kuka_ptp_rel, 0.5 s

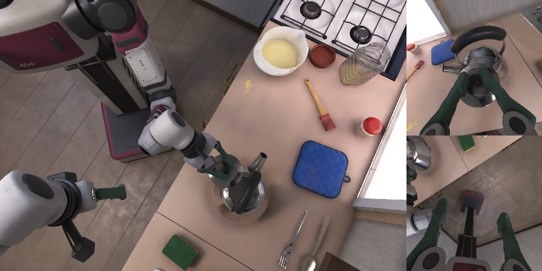R joints 112 -3 13 -154 115 -148, 496 82 1268, 0 0 -100, 0 -100 0, 100. L joints 25 11 116 -26 -101 -145, 497 376 1095, 57 54 -62, 69 -73 0, 21. Torso joints 847. Camera 540 298 1796, -21 6 -98, 26 97 0

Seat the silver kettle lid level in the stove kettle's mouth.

R: PTP_REL {A1 0.09, A2 0.10, A3 -0.37, A4 0.00, A5 -0.21, A6 -0.20}
L: PTP_REL {A1 3.99, A2 -1.89, A3 -6.35, A4 -1.97, A5 1.78, A6 0.68}
L: GRIP(13.6)
